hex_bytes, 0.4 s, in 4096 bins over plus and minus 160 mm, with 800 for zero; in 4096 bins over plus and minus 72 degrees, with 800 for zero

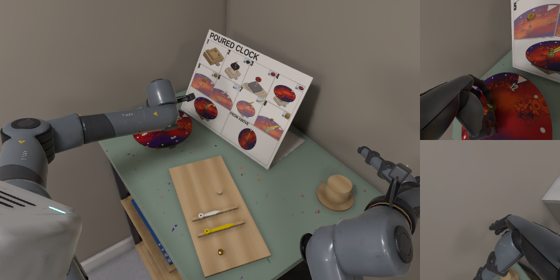R 318 430 411, 5 16 99, 97 21 -9, 96, tips 17 -13 122, 29 106 123, 6 107 125, -18 107 121. L -173 731 863, -1 100 0, 46 0 -89, 10, tips 17 -27 108, 25 -63 109, 6 -44 72, -13 -41 64. Camera 783, -1 68 73, 100 1 0

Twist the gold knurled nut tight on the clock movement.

8007FE8028018008000008008008008008008008008008008008008008257C88007FB7FECB3FFF8087E27F97FF8137F58007FF7E17FF7F37E6
